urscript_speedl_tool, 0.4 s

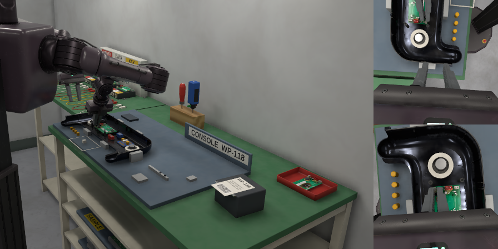R -385 613 1671, -25 91 34, 80 0 60, 6. L -500 534 1758, 21 94 -28, -80 0 -60, 30. Base. Camera 664, 1 34 94, 100 -4 0

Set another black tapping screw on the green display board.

speedl(in_tool([-0.006, 0.000, 0.013, 0.00, 0.00, 0.00]), a=5) # right
rq_move(207) # right
speedl(in_tool([0.000, 0.000, 0.000, 0.00, 0.00, 0.00]), a=5) # left
rq_move(184) # left
set_base([0.000, 0.000, 0.000])
